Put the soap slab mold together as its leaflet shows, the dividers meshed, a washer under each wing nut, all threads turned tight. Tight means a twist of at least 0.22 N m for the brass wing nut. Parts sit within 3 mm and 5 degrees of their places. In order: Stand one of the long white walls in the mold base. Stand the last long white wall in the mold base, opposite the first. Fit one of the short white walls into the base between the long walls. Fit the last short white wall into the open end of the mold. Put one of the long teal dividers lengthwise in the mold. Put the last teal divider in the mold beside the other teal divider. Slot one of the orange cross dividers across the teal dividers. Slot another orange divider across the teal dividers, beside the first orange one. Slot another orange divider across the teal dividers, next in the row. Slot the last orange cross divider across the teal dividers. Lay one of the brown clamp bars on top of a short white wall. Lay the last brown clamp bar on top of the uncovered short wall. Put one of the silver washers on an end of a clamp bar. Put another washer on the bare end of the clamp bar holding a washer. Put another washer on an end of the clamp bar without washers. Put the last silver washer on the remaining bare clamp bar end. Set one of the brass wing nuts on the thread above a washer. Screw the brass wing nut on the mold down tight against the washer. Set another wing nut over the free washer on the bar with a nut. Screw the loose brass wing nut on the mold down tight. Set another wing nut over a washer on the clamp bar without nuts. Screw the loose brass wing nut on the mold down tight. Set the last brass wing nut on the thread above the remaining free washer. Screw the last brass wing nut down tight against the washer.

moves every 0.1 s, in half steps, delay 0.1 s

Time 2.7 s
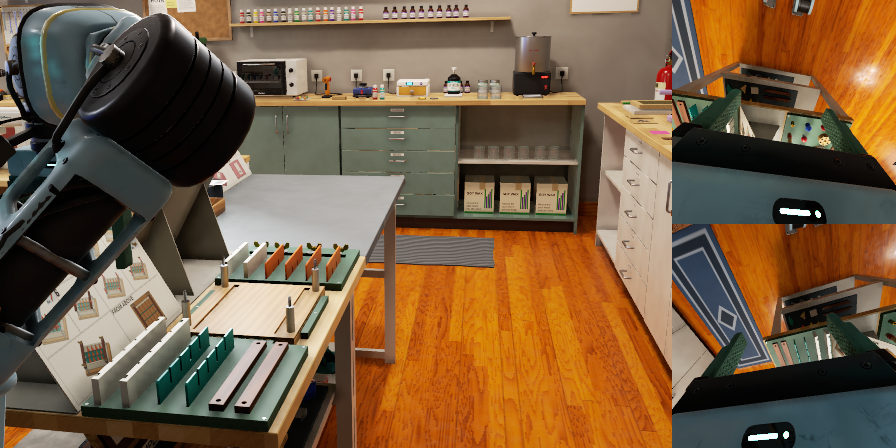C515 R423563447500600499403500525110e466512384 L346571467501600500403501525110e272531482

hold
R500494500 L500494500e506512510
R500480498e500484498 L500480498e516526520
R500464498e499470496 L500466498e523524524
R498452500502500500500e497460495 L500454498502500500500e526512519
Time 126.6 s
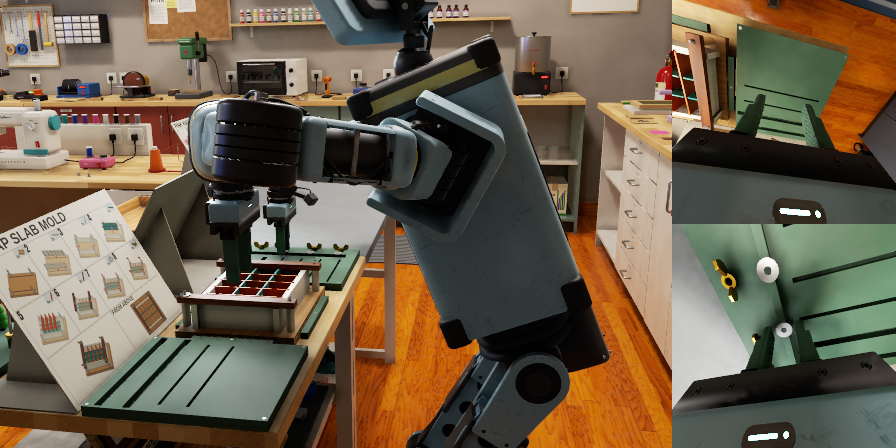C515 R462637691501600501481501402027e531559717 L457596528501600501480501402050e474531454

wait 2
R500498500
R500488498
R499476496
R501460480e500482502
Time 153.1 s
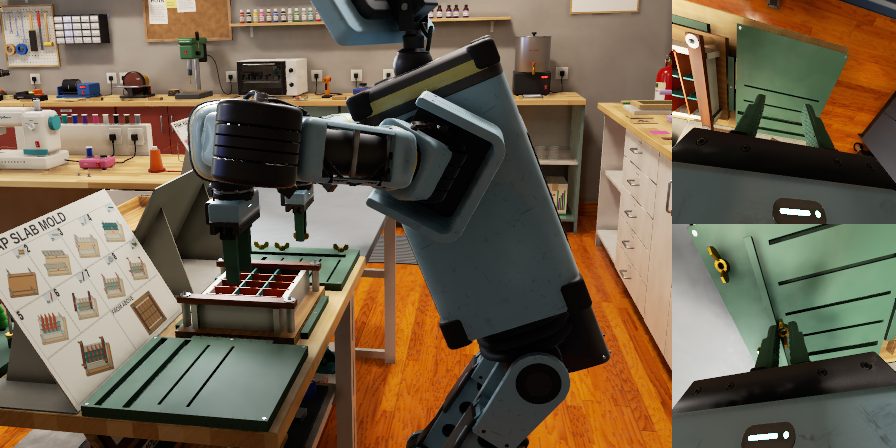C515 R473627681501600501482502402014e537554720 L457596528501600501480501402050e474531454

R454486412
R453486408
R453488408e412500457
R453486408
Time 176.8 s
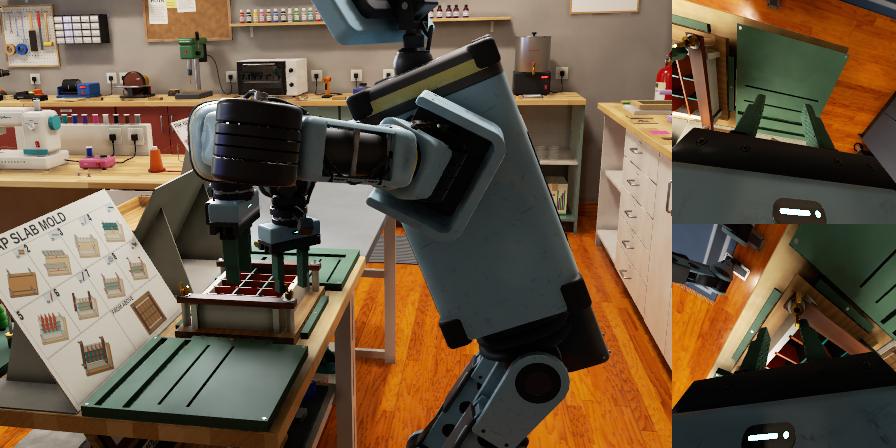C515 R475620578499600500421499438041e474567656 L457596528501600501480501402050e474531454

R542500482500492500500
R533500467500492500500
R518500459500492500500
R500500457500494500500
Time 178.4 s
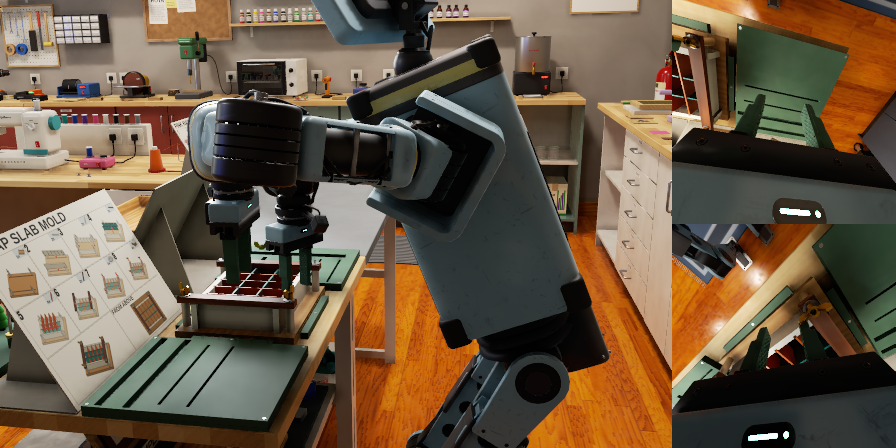C515 R477621580499600501437500423040e475566657 L457596528501600501480501402050e474531454

R526500463500492500500
R508500459500492500500
R485500461498492500500
R469500468498492500500
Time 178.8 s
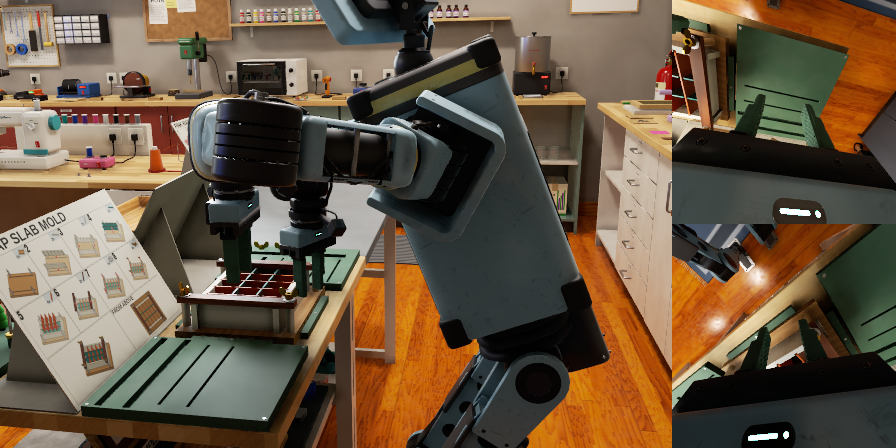C515 R483621573499600501441500419040e473566649 L457596528501600501480501402050e474531454

R458500487500492500500
R454500511500492500500
R456500528500494500500
R462500536500494502500
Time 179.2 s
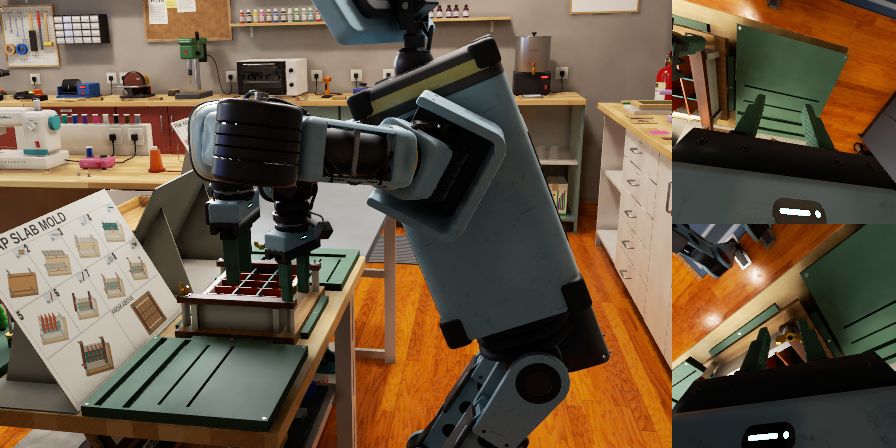C515 R475621570500600501447501415040e473565647 L457596528501600501480501402050e474531454

R483500543500494502500
R510500544500492500500
R529500532500492500500
R541500516500494500500
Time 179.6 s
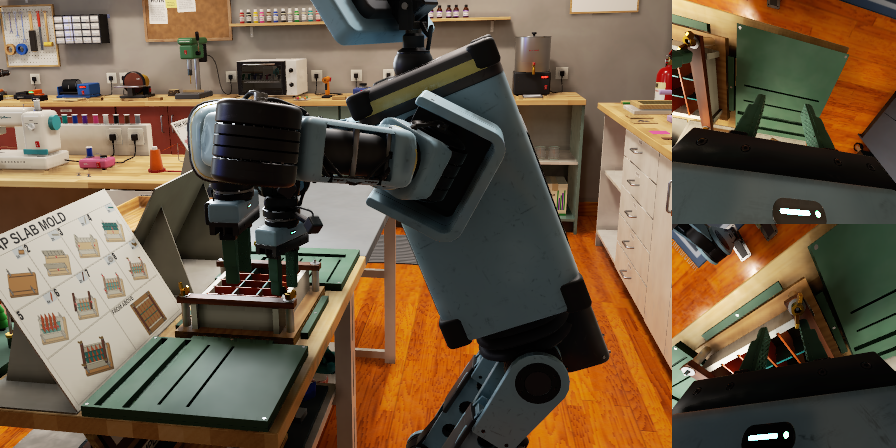C515 R471621578499600500451500413041e474564656 L457596528501600501480501402050e474531454

R546502497500494500500
R542502482502492499500
R531500467500492498500
R515500458500492500500
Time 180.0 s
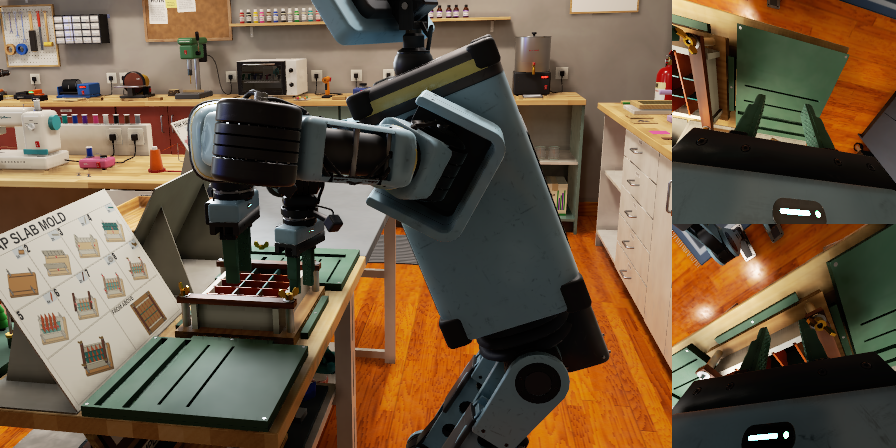C515 R480621579499600501456500410040e474565656 L457596528501600501480501402050e474531454

R492500457500492500500
R474500463500492500500
R461500482498492500500
R453500505498492500500
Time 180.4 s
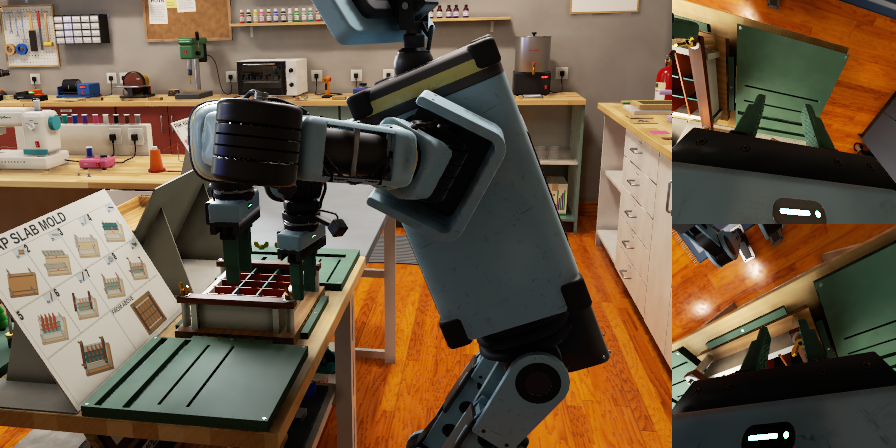C515 R479621570499600501461501408040e473565647 L457596528501600501480501402050e474531454

R451500521500494500500
R457500531500494502500
R478500538500494502500
R501500544500492500500
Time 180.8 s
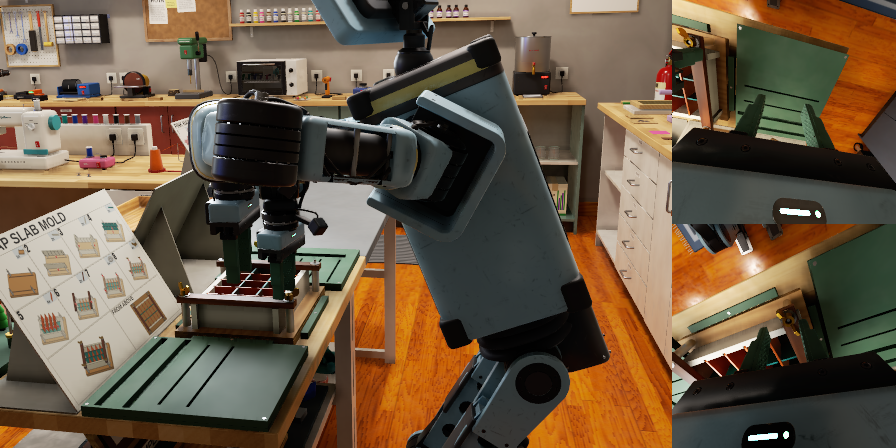C515 R470621573500600501466501406040e473564651 L457596528501600501480501402050e474531454

R522500534500492500500
R538500522500494500500
R546502505502494500500
R546502491502492500500
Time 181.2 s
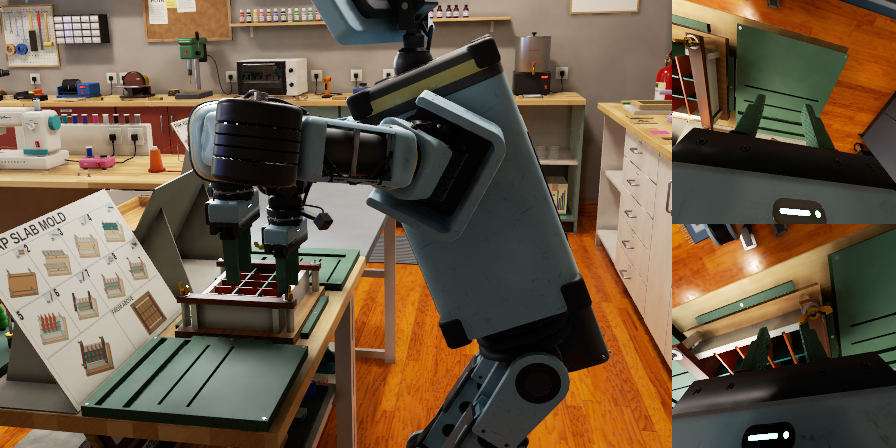C515 R473621580499600500471500404040e474564658 L457596528501600501480501402050e474531454

R535500474500492498500
R518500461500492498500
R499500456500492500500
R483500461500492500500
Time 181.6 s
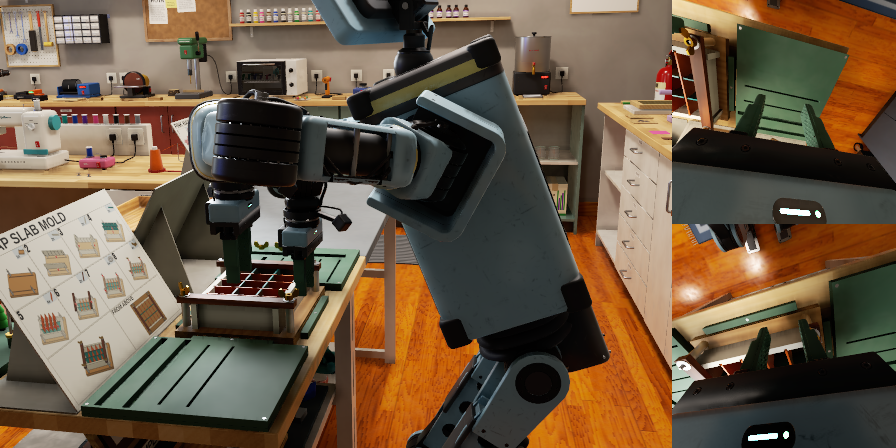C515 R480621576499600501477501403040e473564653 L457596528501600501480501402050e474531454

R467500477498492500500
R456500495498494500487
R469500499500496502500
R489500493
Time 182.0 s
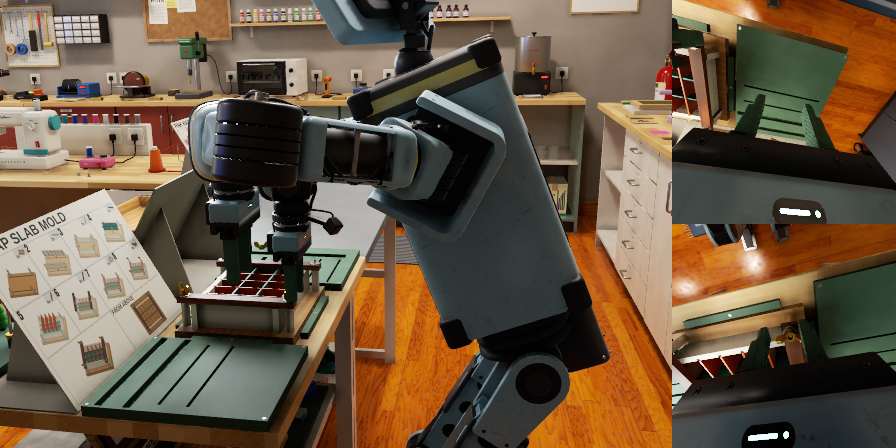C515 R475621571500600501483501402036e473564648 L457596528501600501480501402050e474531454

R500500494
hold
R500500498
hold
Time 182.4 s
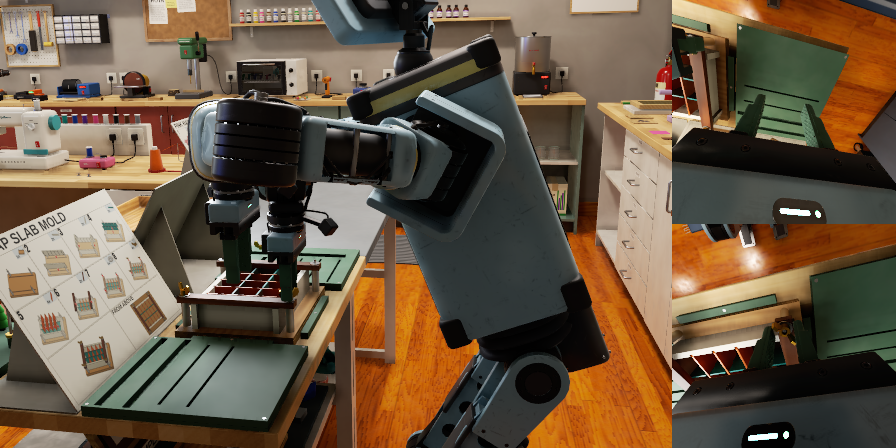C515 R473621570499600501483501401027e472564647 L457596528501600501480501402050e474531454

hold
hold
R498500500500500498500
R498500501500500498473
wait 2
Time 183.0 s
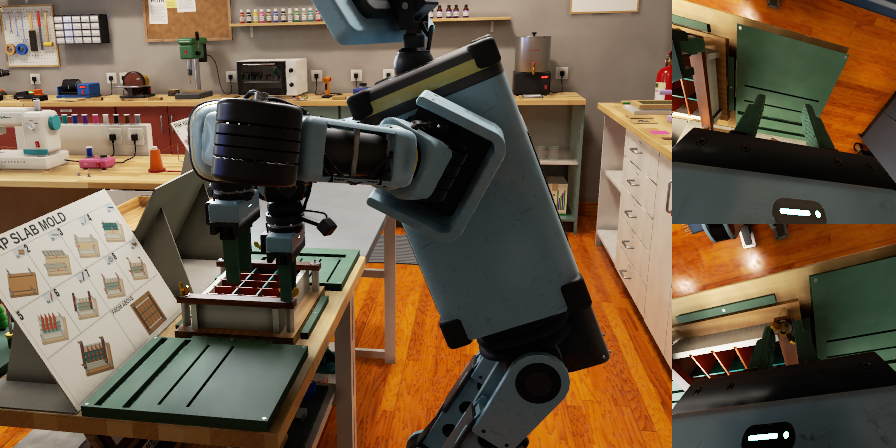C515 R473621569500600501483501401020e472564647 L457596528501600501480501402050e474531454

R500500500
R500500500500508500500
R500500500500544500500
R500500500500584500500
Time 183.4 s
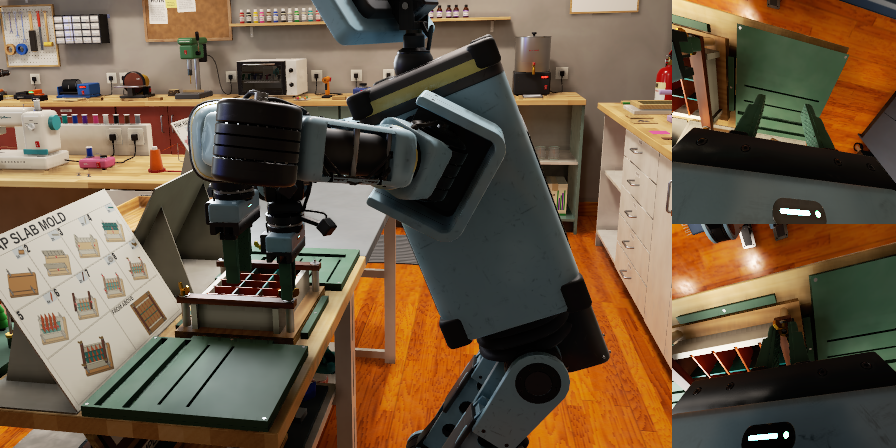C515 R473621569500600501481501402013e472564647 L457596528501600501480501402050e474531454

R500500500500602500500
R500500500500606500500
R500500500500608500500
R500500500500600500500
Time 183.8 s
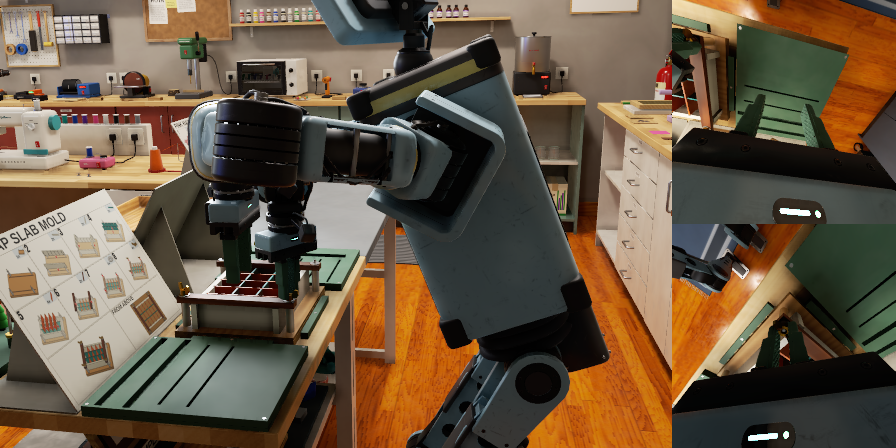C515 R473621569500600501422500437013e473567647 L457596528501600501480501402050e474531454

R500500500500562500500
R500500500500524500500
hold
hold
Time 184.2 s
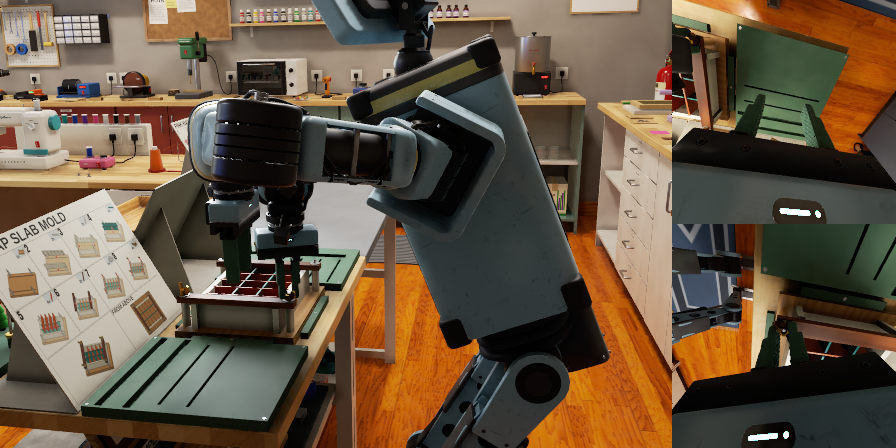C515 R473621569500600501402500479014e474570647 L457596528501600501480501402050e474531454

R500500500500504500514
hold
R500500500500502500500
hold
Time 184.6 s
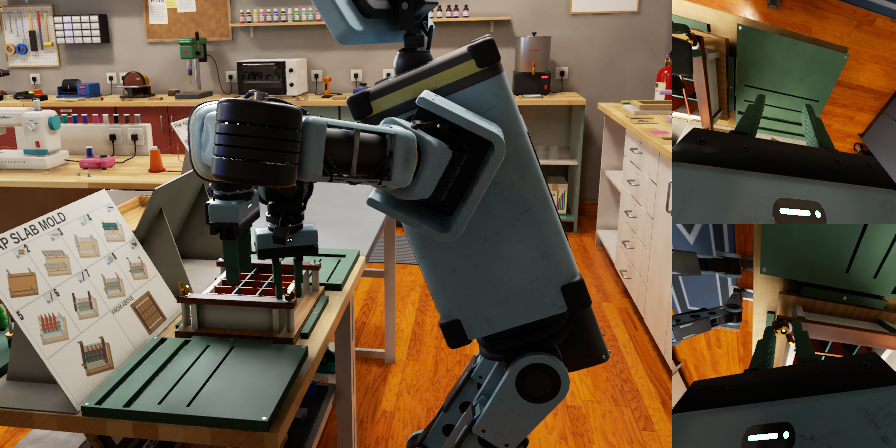C515 R473621569500600501402500480028e474570647 L457596528501600501480501402050e474531454

R500498500
R500488500
R499474506500498500500
R497468530500492500500
R494470558500486500497
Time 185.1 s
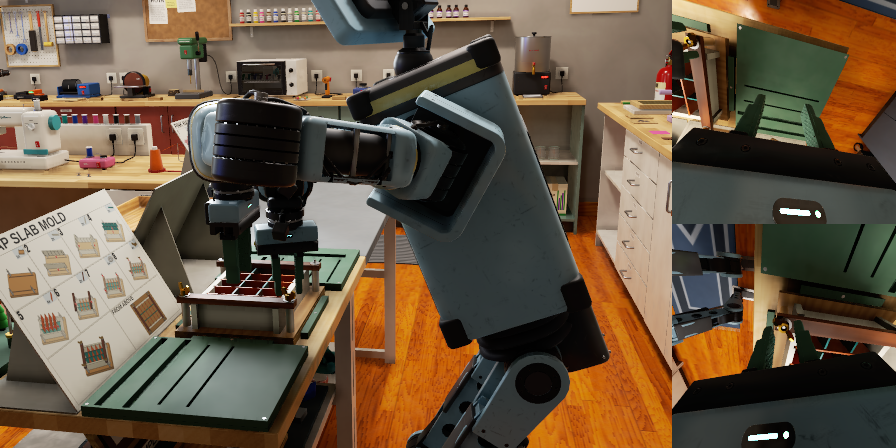C515 R473619570500600501402500480028e473568647 L457596528501600501480501402050e474531454

R492482574500482500500
R492492581500478500500
R490498590500476500500
R490500598502474500500
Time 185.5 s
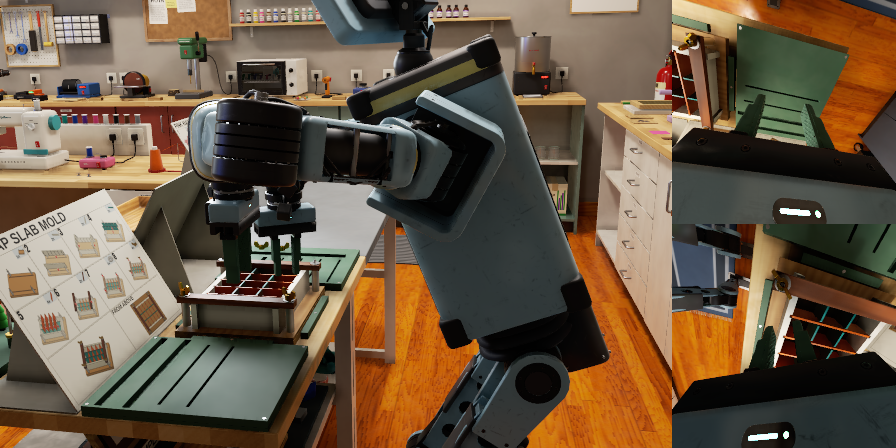C515 R471614585500600500406500467025e476565662 L457596528501600501480501402050e474531454

R488500604502472500500
R488500606500472498500
R488500606500472498500
R487500608502472500500
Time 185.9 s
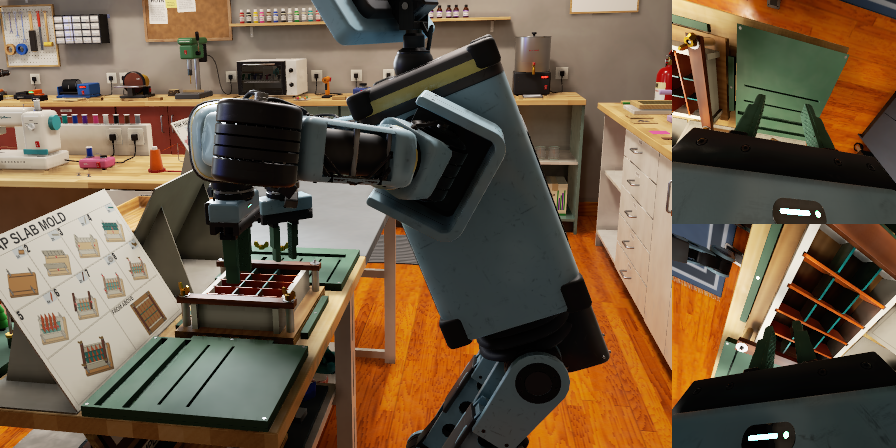C515 R469614607500600501414500448025e485563683 L457596528501600501480501402050e474531454

R487500608502472500500
R488500606500472500500
R488500606500472498500
R489502609502472499500e570480557
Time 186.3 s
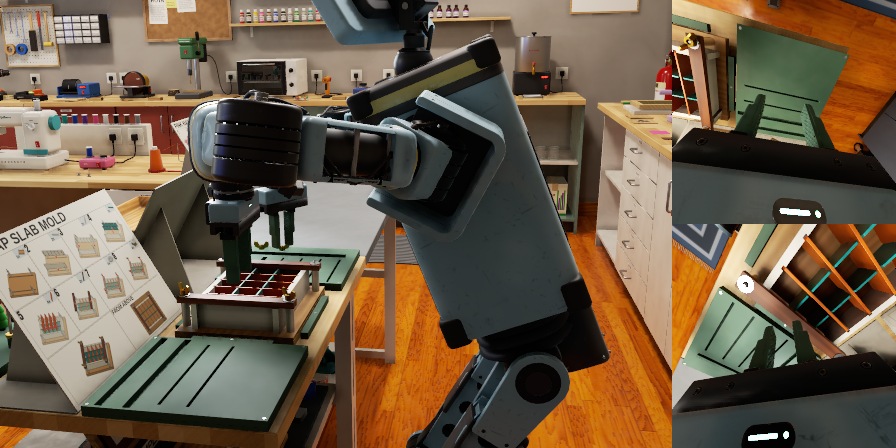C515 R466614631500600501428500431025e500560701 L457596528501600501480501402050e474531454

R487502608502472500500
R488500606500472500500
R488500606500472500500
R487500608500472500500
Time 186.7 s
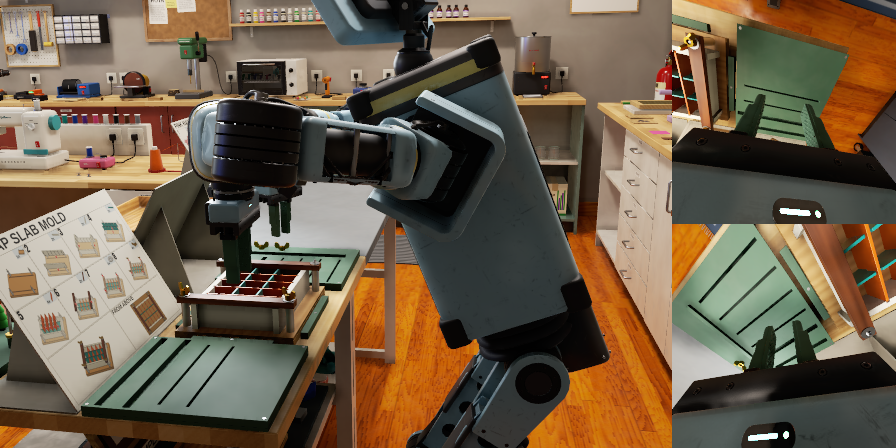C515 R464614655501600501444501417025e516557712 L457596528501600501480501402050e474531454

R488500606502472500500
R487500608502472500500
R488504606502472500500
R489510600500472500500
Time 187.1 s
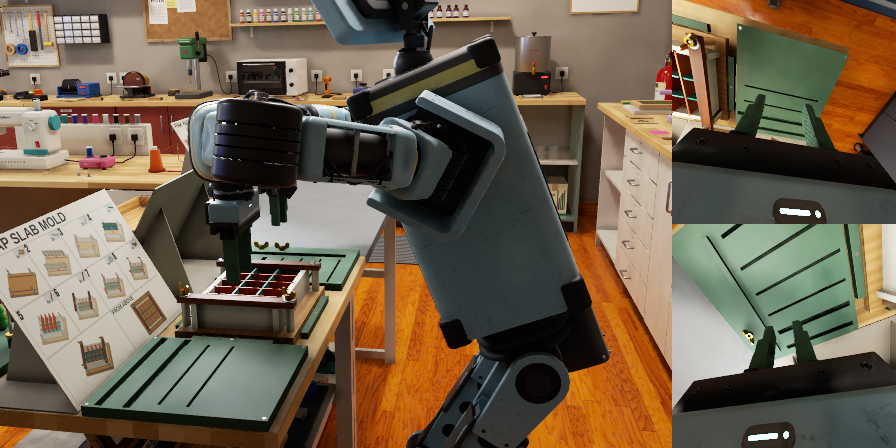C515 R461614678501600501462501407025e528555717 L457596528501600501480501402050e474531454

R491526586500476500500e519494507
R491542570502482500500e510502502
R492556548502488500500
R495562528502492500500
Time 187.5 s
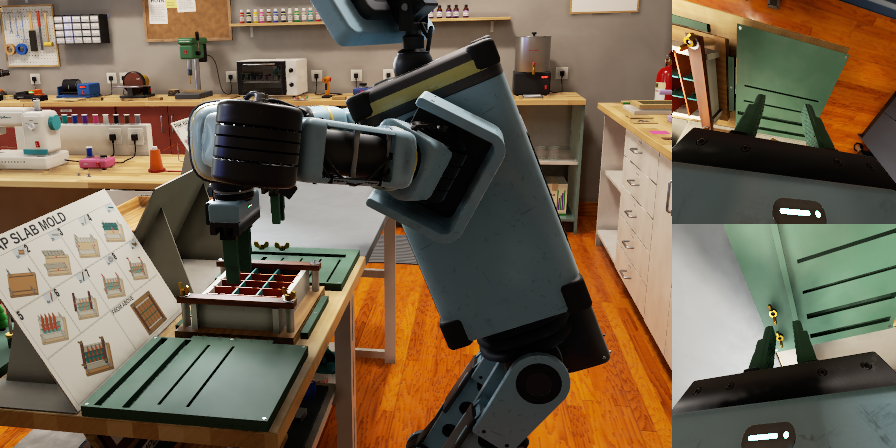C515 R459620698501600501479501402025e532555718 L457596528501600501480501402050e474531454

R499554512
R501534504
R501516502
R500506500
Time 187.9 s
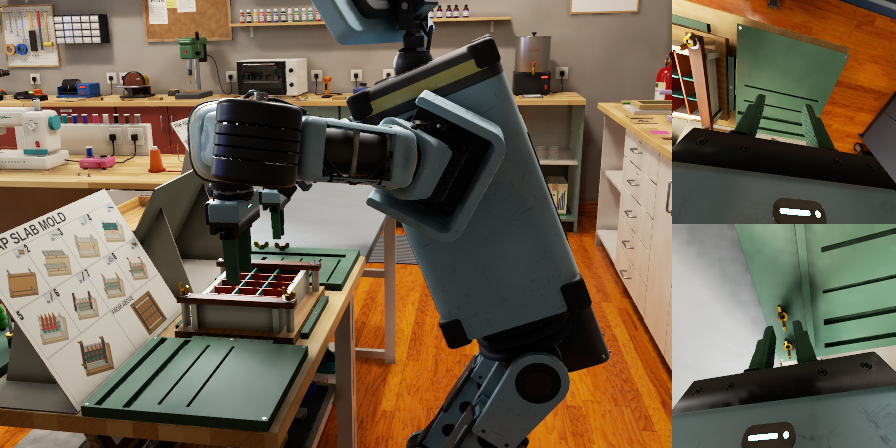C515 R458631701501600501483501401025e532559718 L457596528501600501480501402050e474531454

hold
hold
R504506499498498501500
R509514498
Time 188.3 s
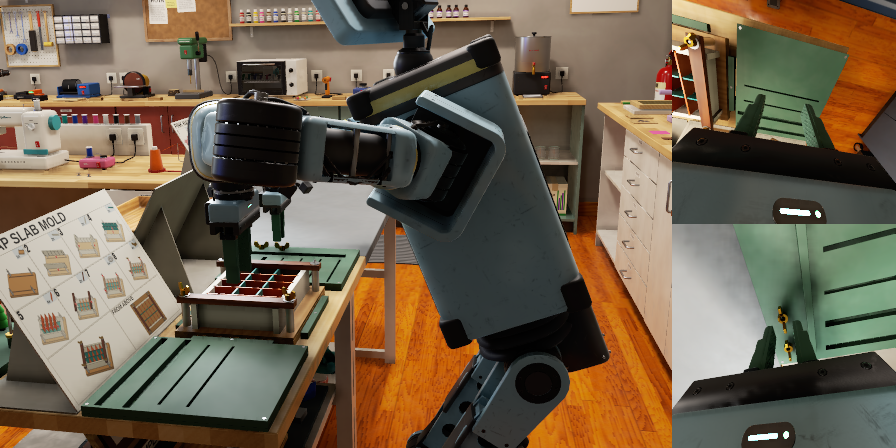C515 R458632701501600501483502401025e532559718 L457596528501600501480501402050e474531454

R509524498
R506528500
R502520500
R500512500
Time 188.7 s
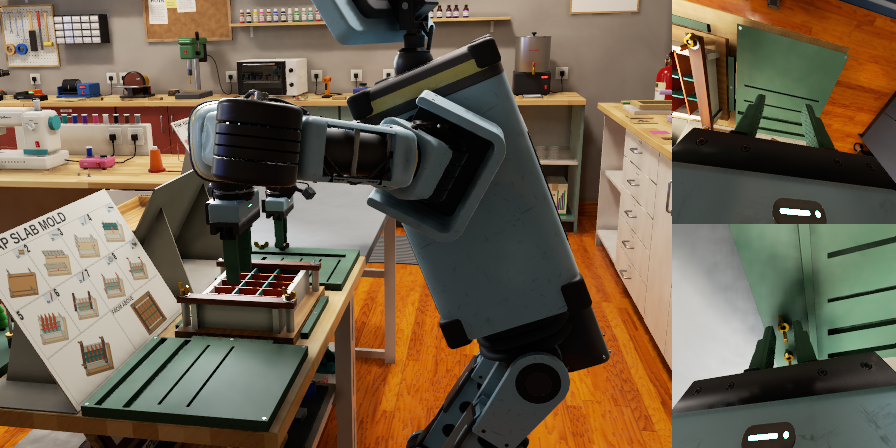C515 R460637701501600500484500401025e533560718 L457596528501600501480501402050e474531454

R500506500500498500500
hold
hold
R500500498500500500476
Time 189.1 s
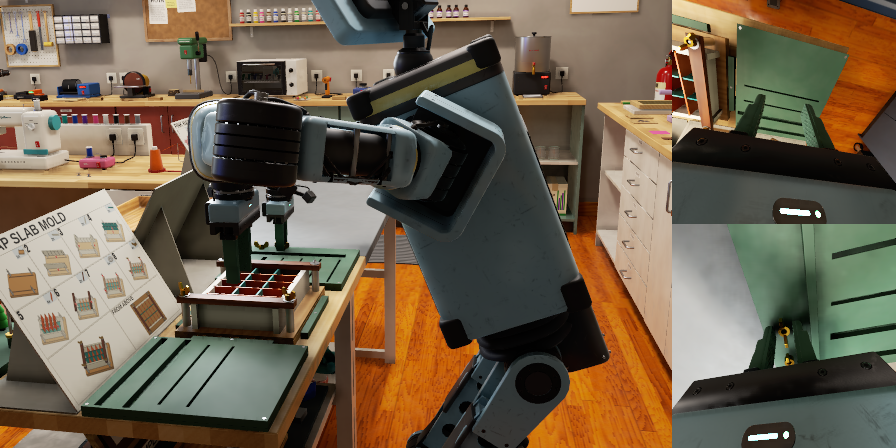C515 R460638701501600500485500401025e532561718 L457596528501600501480501402050e474531454

hold
R500500500
hold
R500496500
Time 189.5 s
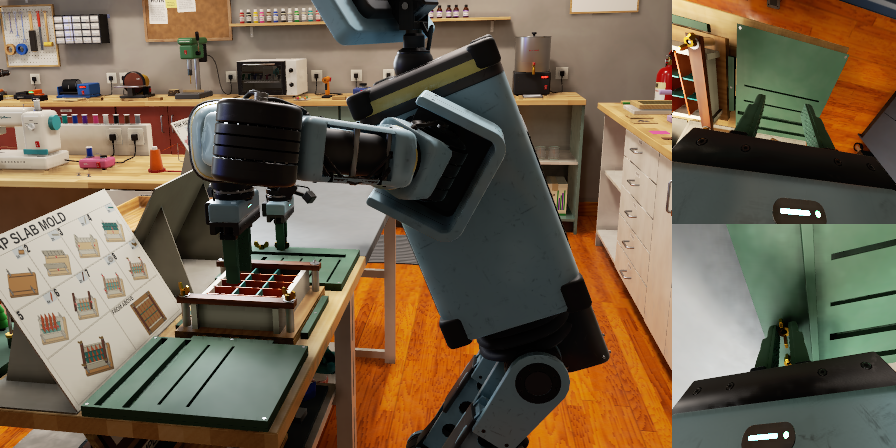C515 R460638701501600500485500401014e532561718 L457596528501600501480501402050e474531454

R500486500
R497478495
R488474474
R478474449500498500500
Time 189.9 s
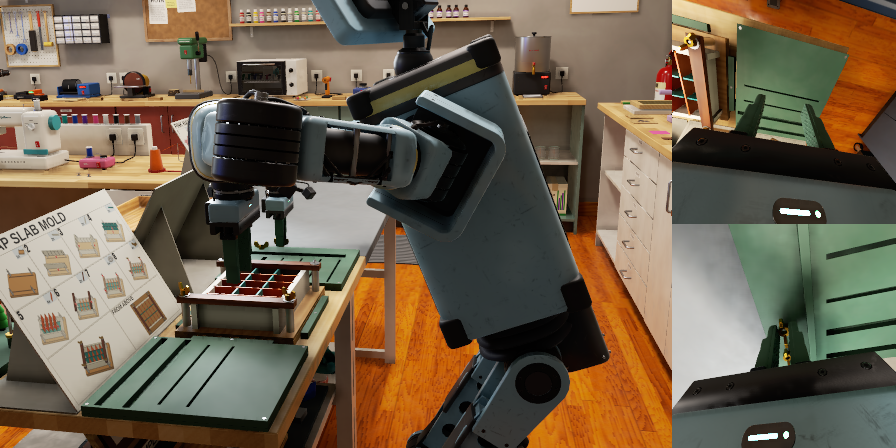C515 R460635700500600500484500401014e533560718 L457596528501600501480501402050e474531454

R473476435500496500500
R470476431500494498500e454496484
R467476426e447494481
R465474419500496500500
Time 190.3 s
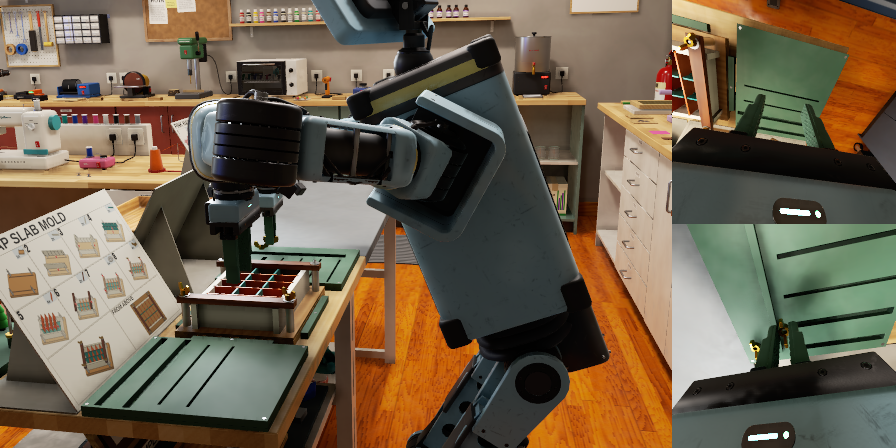C515 R453629686501600501488501401014e525560715 L457596528501600501480501402050e474531454

R464474415500494500500
R462470414500494500500
R462472412500494500500
R463470410500494500500
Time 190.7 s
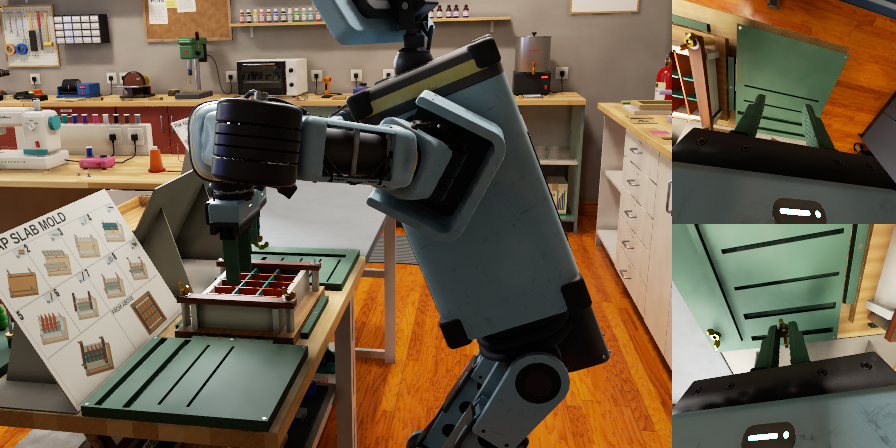C515 R445623667501600501491501400014e512560709 L457596528501600501480501402050e474531454

R462470412
R464472415500496500500
R466476421500494500500
R470482431500494500500
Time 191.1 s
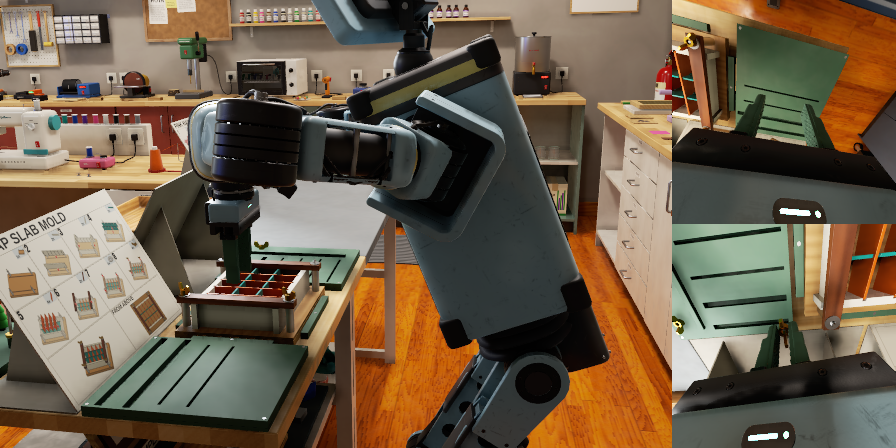C515 R437617648501600502495502400014e498559699 L457596528501600501480501402050e474531454

R471492435e456492452
R474502440500496500500
R482512458
R491520479
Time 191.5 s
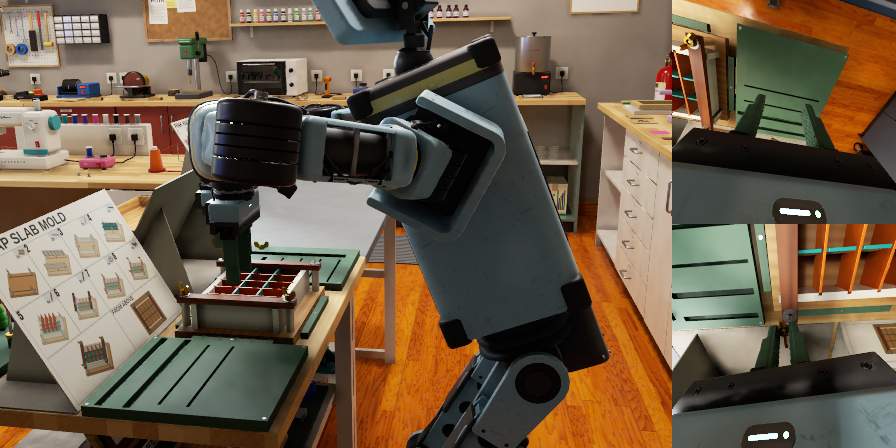C515 R431616634501600502499502400014e488558688 L457596528501600501480501402050e474531454

R497514495498500501500
hold
hold
hold
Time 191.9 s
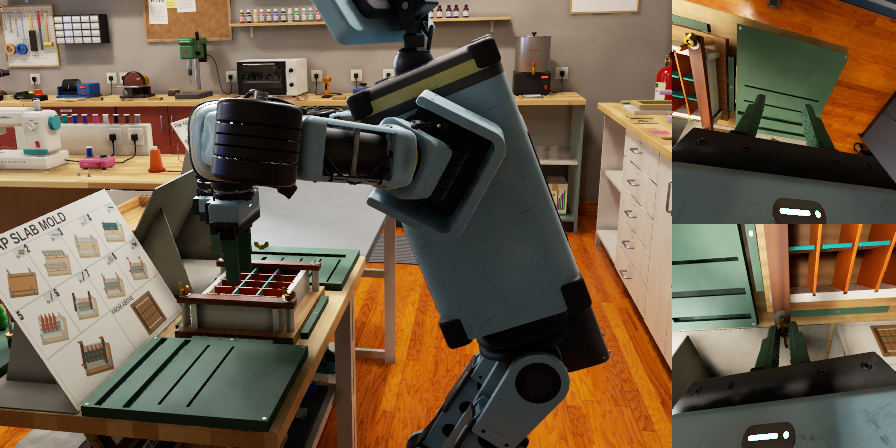C515 R431618633501600501499501400014e487559686 L457596528501600501480501402050e474531454

R508502500500498498500
R514504501503498497500
R512506501503498497500
R506508500
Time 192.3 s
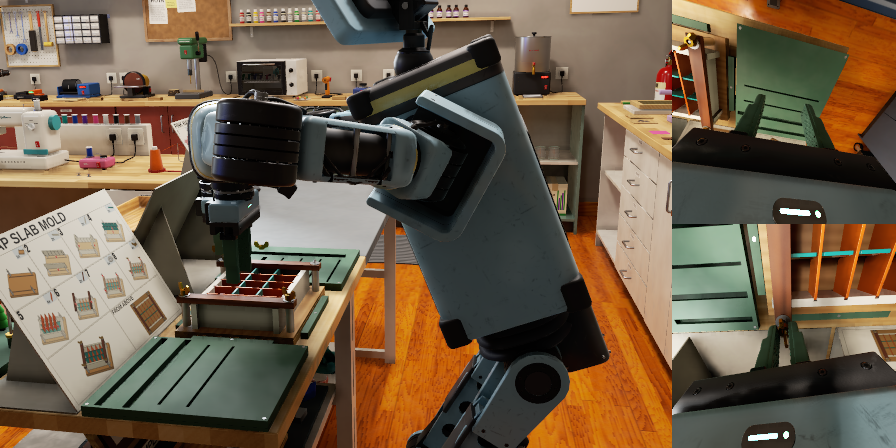C515 R432619633502600502500502400014e487559686 L457596528501600501480501402050e474531454

R502510499
R500510500500506500500
R500506500500542500500
R500502500500582500500
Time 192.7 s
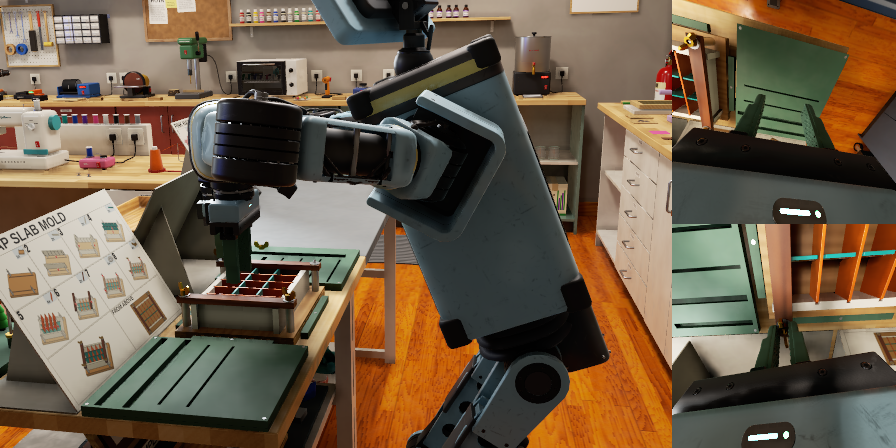C515 R433621633503600502494502400014e487560686 L457596528501600501480501402050e474531454

R500500500500600500500
R500500500500596502500
R500500500500560502500
R500500500500522500500
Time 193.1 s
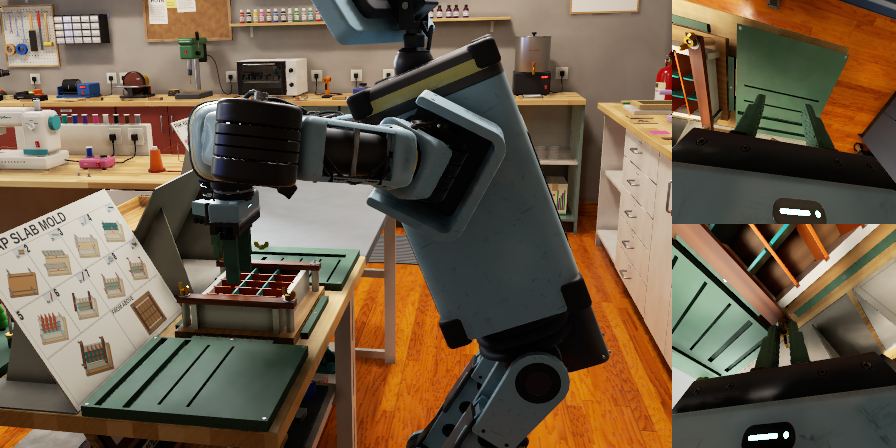C515 R433621633502600501432502426014e488562687 L457596528501600501480501402050e474531454

hold
hold
R500500500500498500526
hold
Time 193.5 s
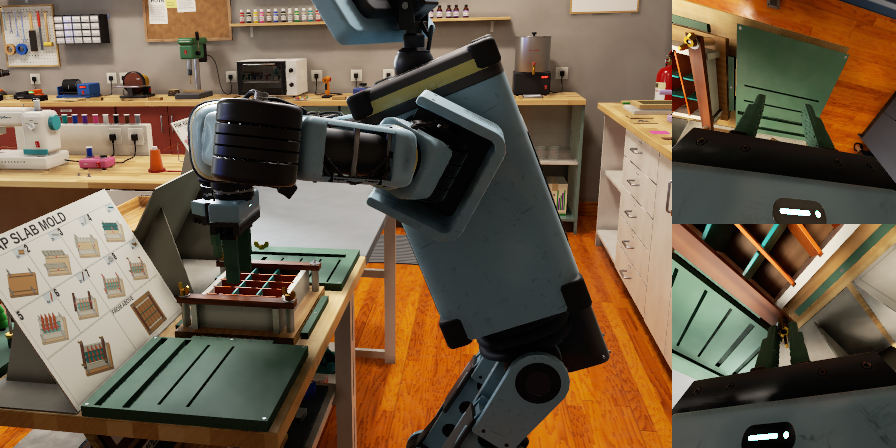C515 R433621633502600501429502429014e488562687 L457596528501600501480501402050e474531454

R500500500500500500500
hold
R501500496
R510500478501496502500
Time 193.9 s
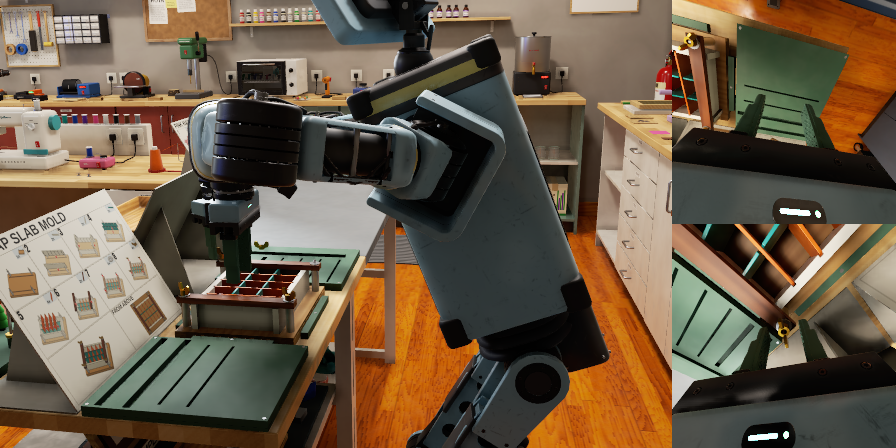C515 R433621633502600501430502429040e488562687 L457596528501600501480501402050e474531454

R514500460501494502500
R501500453502494500500
R482500458500492500500
R467500475500492500500
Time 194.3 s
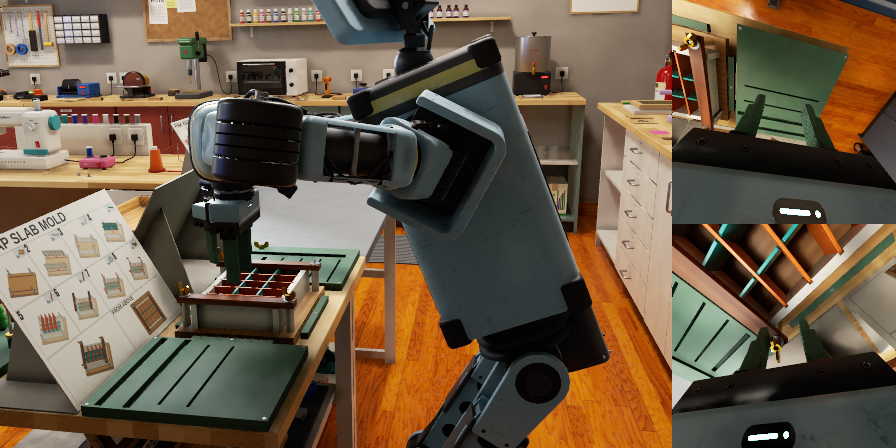C515 R434621625501600502433502426041e485563683 L457596528501600501480501402050e474531454

R459500490500492500500
R458500510500492500500
R461500525500492502500
R474500537500494502500
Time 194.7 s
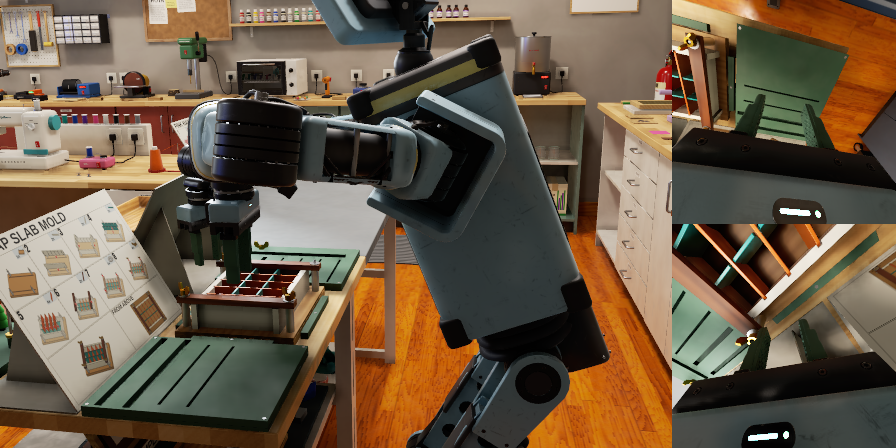C515 R426621624502600502437503422040e481562677 L457596528501600501480501402050e474531454

R491500543500494500500
R514500543500492500500
R531500532500492502500
R542500513502492500500
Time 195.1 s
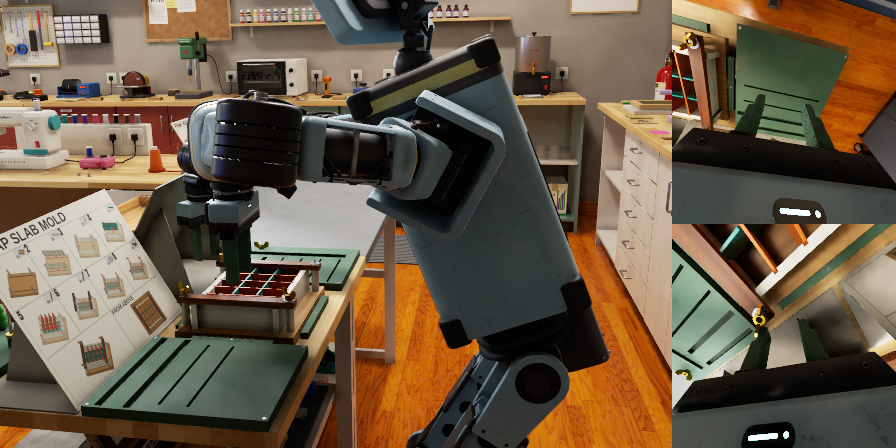C515 R425621632501600501441502419039e483562681 L457596528501600501480501402050e474531454

R546500489502492499500
R544500472500492498500
R538502464500492500500
R515502458500494500500
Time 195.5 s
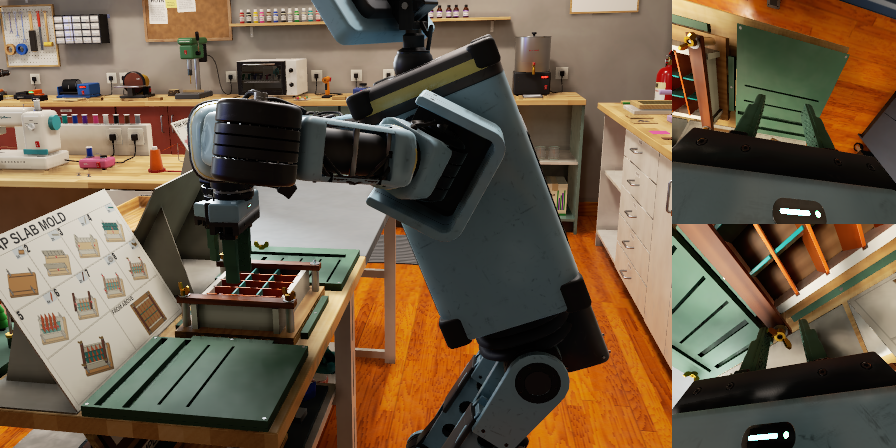C515 R434621630501600502446502416040e487562686 L457596528501600501480501402050e474531454

R490500456499494498500
R473500468499492498500
R461500484500492500500
R456500501500494502500
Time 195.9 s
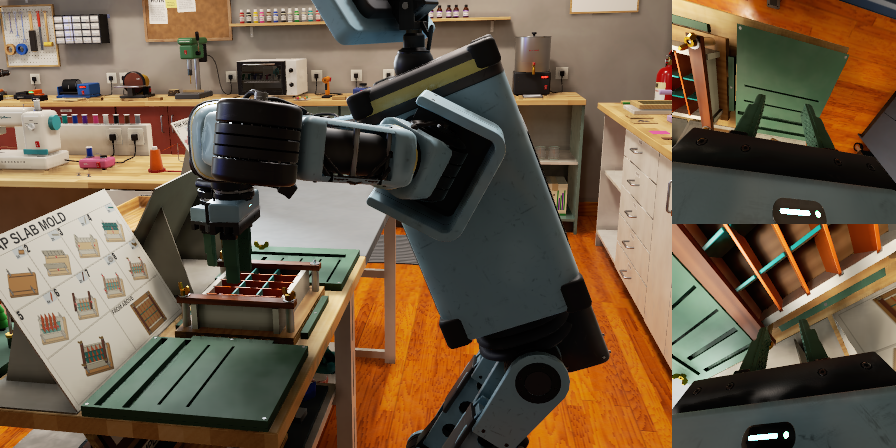C515 R432621622502600502451502413040e483563680 L457596528501600501480501402050e474531454

R456500518500494502500
R467500533500492500500
R486500540500492500500
R508500543500492500500
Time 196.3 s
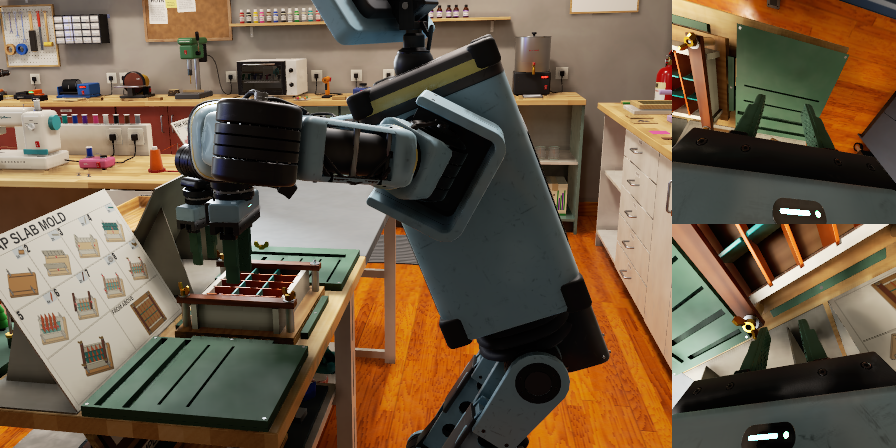C515 R424621627502600502456502410040e481562677 L457596528501600501480501402050e474531454

R526500537500492500500
R539500518502494500500
R548500498502492500500
R548500481500492500500
